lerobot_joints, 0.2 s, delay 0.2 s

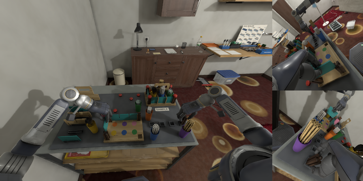R joints 79 67 -82 74 102 -91 -90, 412 -388 79, 0 0 -100, 11 99 0, 40, tips 15 19 124, 24 74 126, 7 74 125, -10 40 66, -22 39 59. L joints 44 58 -67 90 90 -89 -55, 448 111 138, -2 -4 -100, 6 100 -4, 0, tips 15 -39 125, 24 -53 126, 7 -54 125, -10 -43 56, -22 -42 50. Torso joints 598. Base. Camera 116 -15 646, 73 -12 -67, -16 -99 0
{"right_j1.pos": 79.0, "right_j2.pos": 66.6, "right_j3.pos": -82.1, "right_j4.pos": 73.7, "right_j5.pos": 102.3, "right_j6.pos": -91.0, "right_j7.pos": -90.4, "right_grip.pos": 42, "right_thumb_x.pos": 14.7, "right_thumb_y.pos": 19.0, "right_thumb_z.pos": 124.4, "right_index_x.pos": 23.8, "right_index_y.pos": 74.2, "right_index_z.pos": 125.6, "right_middle_x.pos": 6.7, "right_middle_y.pos": 74.2, "right_middle_z.pos": 125.0, "right_ring_x.pos": -9.6, "right_ring_y.pos": 40.3, "right_ring_z.pos": 66.1, "right_little_x.pos": -21.5, "right_little_y.pos": 39.3, "right_little_z.pos": 59.3, "left_j1.pos": 44.4, "left_j2.pos": 57.5, "left_j3.pos": -66.8, "left_j4.pos": 89.8, "left_j5.pos": 89.7, "left_j6.pos": -88.7, "left_j7.pos": -55.1, "left_grip.pos": 0, "left_thumb_x.pos": 15.4, "left_thumb_y.pos": -39.1, "left_thumb_z.pos": 124.6, "left_index_x.pos": 24.2, "left_index_y.pos": -52.7, "left_index_z.pos": 126.1, "left_middle_x.pos": 6.5, "left_middle_y.pos": -53.7, "left_middle_z.pos": 125.1, "left_ring_x.pos": -10.0, "left_ring_y.pos": -43.3, "left_ring_z.pos": 55.9, "left_little_x.pos": -21.9, "left_little_y.pos": -42.0, "left_little_z.pos": 50.4, "t1.pos": 598.0, "forward.pos": 0.0, "left.pos": 0.0, "turn_left.pos": 0.0}

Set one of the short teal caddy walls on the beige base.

{"right_j1.pos": 79.0, "right_j2.pos": 66.6, "right_j3.pos": -82.1, "right_j4.pos": 73.7, "right_j5.pos": 102.3, "right_j6.pos": -91.0, "right_j7.pos": -90.4, "right_grip.pos": 42, "right_thumb_x.pos": 14.8, "right_thumb_y.pos": 18.7, "right_thumb_z.pos": 124.4, "right_index_x.pos": 23.8, "right_index_y.pos": 74.2, "right_index_z.pos": 125.6, "right_middle_x.pos": 6.6, "right_middle_y.pos": 74.2, "right_middle_z.pos": 125.0, "right_ring_x.pos": -9.6, "right_ring_y.pos": 40.4, "right_ring_z.pos": 65.5, "right_little_x.pos": -21.1, "right_little_y.pos": 39.6, "right_little_z.pos": 58.4, "left_j1.pos": 45.2, "left_j2.pos": 53.7, "left_j3.pos": -69.0, "left_j4.pos": 88.3, "left_j5.pos": 86.6, "left_j6.pos": -86.6, "left_j7.pos": -58.4, "left_grip.pos": 0, "left_thumb_x.pos": 17.9, "left_thumb_y.pos": -53.7, "left_thumb_z.pos": 119.6, "left_index_x.pos": 22.1, "left_index_y.pos": -44.9, "left_index_z.pos": 123.2, "left_middle_x.pos": 5.5, "left_middle_y.pos": -47.0, "left_middle_z.pos": 122.1, "left_ring_x.pos": -10.1, "left_ring_y.pos": -43.5, "left_ring_z.pos": 55.8, "left_little_x.pos": -21.6, "left_little_y.pos": -42.1, "left_little_z.pos": 50.4, "t1.pos": 598.0, "forward.pos": 0.0, "left.pos": 0.0, "turn_left.pos": 0.0}
